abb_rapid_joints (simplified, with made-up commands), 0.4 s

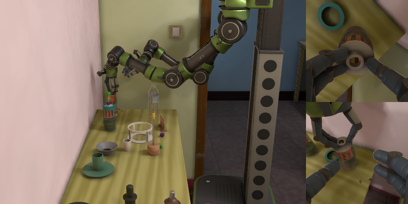R joints 3 17 107 65 -98 57, 648 -86 226, 69 46 -56, 55 -83 0, 46, tips 0 -32 145, 12 31 146, -12 31 146. L joints -14 41 70 23 -76 148, 724 16 151, 1 -2 -100, 67 -74 2, 26, tips 0 22 145, 12 -21 145, -12 -21 146. Torso joints 537. Camera 205 2053 823, 13 -93 -33, -99 -14 0
T_ROB_R: MoveAbsJ [3.3,16.6,107.0,64.6,-97.6,56.6], v10, fine, tool0;
T_ROB_R: g_MoveTo 45.9;
T_ROB_R: Set_thumb [0.0,-32.1,145.2];
T_ROB_R: Set_index [11.5,30.8,146.4];
T_ROB_R: Set_middle [-11.5,31.0,146.5];
T_ROB_L: MoveAbsJ [-14.0,41.3,70.1,22.5,-76.4,147.6], v10, fine, tool0;
T_ROB_L: g_MoveTo 25.8;
T_ROB_L: Set_thumb [0.0,21.8,144.9];
T_ROB_L: Set_index [11.5,-21.2,145.5];
T_ROB_L: Set_middle [-11.5,-21.0,145.6];
Set_torso [536.9];

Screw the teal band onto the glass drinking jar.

T_ROB_R: g_MoveTo 46.4;
T_ROB_R: Set_thumb [0.0,-31.8,145.1];
T_ROB_R: Set_index [11.5,30.9,146.3];
T_ROB_R: Set_middle [-11.5,30.5,146.3];
T_ROB_L: MoveAbsJ [-12.0,39.9,77.5,18.8,-79.6,152.6], v100, fine, tool0;
T_ROB_L: g_MoveTo 68.5;
T_ROB_L: Set_thumb [0.0,45.0,145.4];
T_ROB_L: Set_index [11.5,-44.1,146.4];
T_ROB_L: Set_middle [-11.5,-44.3,146.5];
